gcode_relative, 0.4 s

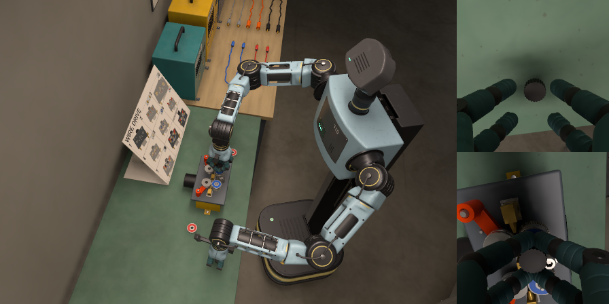R 489 -64 141, 0 1 -100, -86 50 0, 0, tips 19 -5 129, 19 7 129, -19 6 129, -19 -6 129. L 549 265 55, 0 0 -100, -51 -86 0, 30, tips 19 23 131, 19 -23 131, -19 -23 131, -19 23 131. Base. Camera 680 701 1349, -16 -56 -82, -98 20 6

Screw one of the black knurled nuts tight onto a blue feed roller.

T1 G91 G1 X-1.7 Y0.2 Z-5.9 A0.3 B0.5 C-0.5 S0.0
T2 G91 G1 X0.0 Y0.0 Z0.0 A0.0 B0.0 C0.0 S30.0
